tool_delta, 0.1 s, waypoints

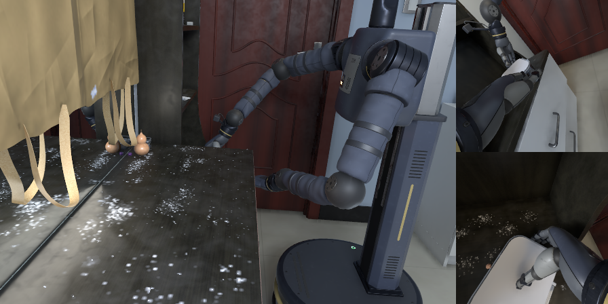R -40 560 1387, 1 84 -54, -80 34 50, 93, tips 15 -12 123, 21 95 127, 4 96 127, -13 106 122, -28 104 102. L 151 615 1213, -16 94 29, 46 33 -82, 20, tips 69 -87 86, 30 -116 117, 3 -130 121, -21 -120 117, -43 -98 103. Camera 621, 2 34 94, 100 -6 0

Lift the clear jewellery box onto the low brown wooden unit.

R519487468500500500501t500500500i500500500m500507499r500500500l500500500 L510528485500500500526t500500500i504474481m501470473r498477482l494478483
